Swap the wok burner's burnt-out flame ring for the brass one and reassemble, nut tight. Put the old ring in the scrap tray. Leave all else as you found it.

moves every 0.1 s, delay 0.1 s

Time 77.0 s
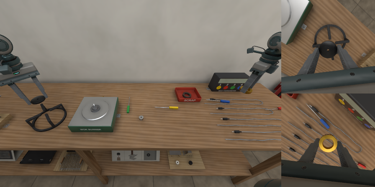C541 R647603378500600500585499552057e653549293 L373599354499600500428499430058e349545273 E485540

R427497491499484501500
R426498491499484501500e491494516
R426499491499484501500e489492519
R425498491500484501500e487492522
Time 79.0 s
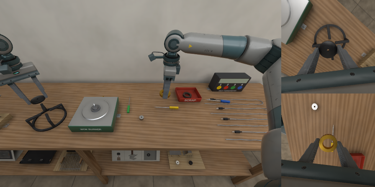C541 R527601367500600500513500599057e605536340 L373599354499600500428500430058e350545273 E485540

R427498492500485501500
R427498491500485500500
R428498491501484500500
R428499491501484501500
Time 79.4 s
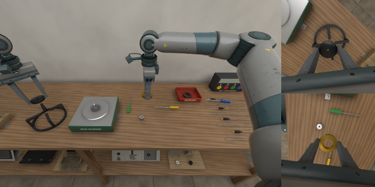C541 R503601365501600499495501600057e583534348 L373599354500600500428500430058e350544273 E485540

R428499491501484501500e429500512
R428499491500485501500e429500508
R428498491500485501500e428499504
R428499492500485501500
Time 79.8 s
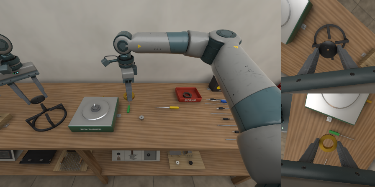C541 R479601362501600499477501597057e561534351 L373599354500600500428500430058e350545273 E485540

R428498492501484501500
R428499492501484501500
R429501492501484501500
R433505492501485501500
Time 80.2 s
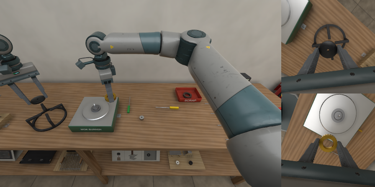C541 R455602360501600499460501592057e537535350 L373600354500600500428500430058e350545273 E485540

R448512494501488501500
R466518496501491501500
R484515498501494501500
hold
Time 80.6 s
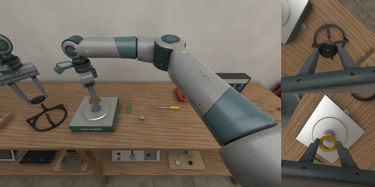C541 R439606359501600500448501586057e523539347 L373600354500600500428500430058e351545273 E485540

hold
hold
hold
hold
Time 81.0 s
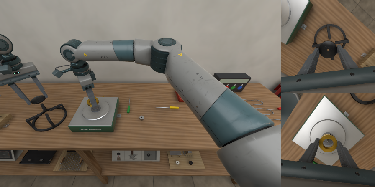C541 R438608358500600500447500585057e522540347 L373599354500600500428500430058e350545273 E485540

hold
R503499500
R504499500
hold
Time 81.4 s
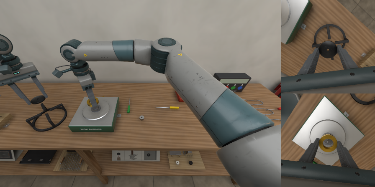C541 R438608359500600500447500585057e523540347 L373599354500600500428500430058e351545273 E485540

R503499499
hold
hold
hold
R502508499
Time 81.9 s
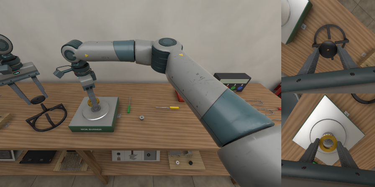C541 R438608359500600500447500585057e523540347 L373599354500600500428500430058e350545273 E485540

R502517499
R502521499
R501519499
R501515499
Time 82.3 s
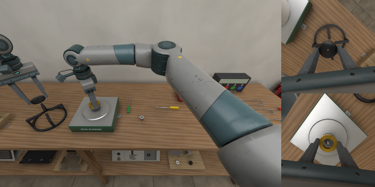C541 R438614359500600500447500585057e523543347 L373599354500600500428500430058e350545273 E485540

R501513498
hold
hold
hold
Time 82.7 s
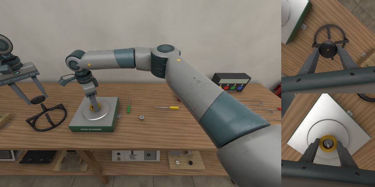C541 R438618358500600500447500585057e523545347 L373599354500600500428500430058e350545273 E485540

hold
R502499499500500500514
hold
hold
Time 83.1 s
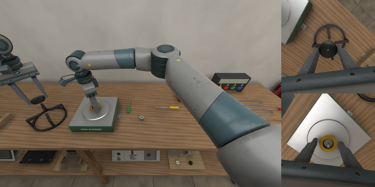C541 R438618358500600500447500585071e523545348 L373599354500600500428500430058e350545273 E485540

hold
R501497500
R503483499500498500500
R507468499500494500500 L504498499
R524461497500488500500 L517498500
R543464496500482500500 L533498501
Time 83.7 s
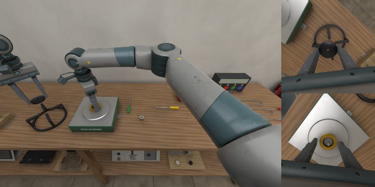C541 R440612358500600500444500583071e526541348 L374600354500600500429500430058e351545273 E485540

R560475495500478500500 L550498503
R570486494499477500500 L562497504
R574495493499476500500e569497509 L568498504
R575500493499476500471e571502506 L570498504e523497530
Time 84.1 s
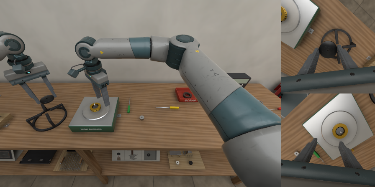C541 R458604357500600500426500567071e546538352 L389599355499600500429499430058e355544280 E485540

R575505492499476499500e570506503 L570498504e526495531
R574511492499476499500e569511500 L571498504
R572520492499475499500 L571499503
R568529493499475499500 L571500503
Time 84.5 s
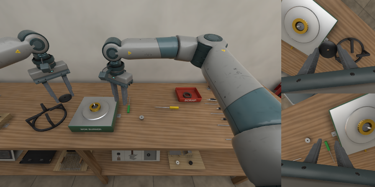C541 R481606355500600500410499544042e569540352 L412599357499600500429499430058e364542290 E485540

R558542494500476499500 L568506504
R546550495500477499500 L563514503
R530551496500480499500 L546522502
R517544497499483500500 L527525501
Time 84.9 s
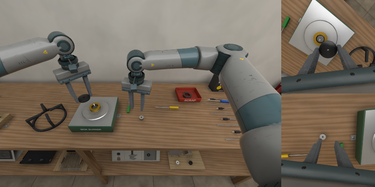C541 R499620353500600500402500518042e584550350 L433602358499600500428499430058e374544300 E485540

R507529497500489500500 L512519499
hold
hold
hold
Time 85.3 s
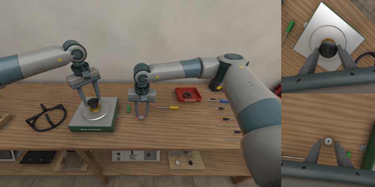C541 R502630353500600500400500506042e587554349 L438608358499600500428499430058e375547301 E485540

hold
hold
hold
hold
R499499499 L499499499
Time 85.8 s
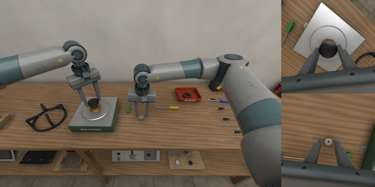C541 R502630353500600500400500506042e586554349 L438608358500600500428500430058e375547301 E485540

R498499499
hold
hold
hold
hold
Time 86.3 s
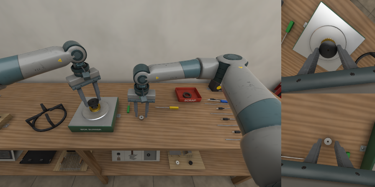C541 R501630353500600500400500506042e586554349 L437608358500600500428500430058e375547301 E485540

R501501499
R501503499 L500499499
R501505499 L500500499
R500506499
R500507499 L500501499
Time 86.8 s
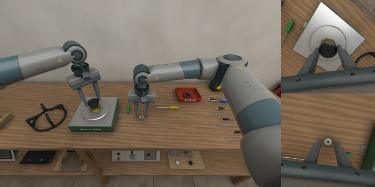C541 R502631353500600500400500506042e586555349 L437609359500600500428500430058e375547301 E485540

R500507499
R500507499 L500502498
R500506499 L500503498
R500506499e497501501 L500504498
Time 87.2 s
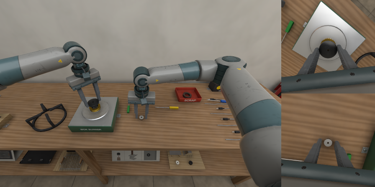C541 R501634353500600500400500506042e586557349 L437609358500600500428500430058e375548301 E485540

R500506499 L500505499e501504501
R500504499 L500505499
R500501499 L500505499
L500507499
